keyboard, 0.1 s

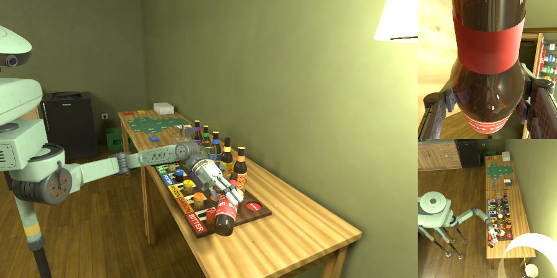R 81 454 668, 62 51 -59, 34 -86 -39, 57. Base. Camera 602, 1 33 95, 100 -2 0

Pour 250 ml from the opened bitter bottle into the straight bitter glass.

> w1 i4 l1 x9
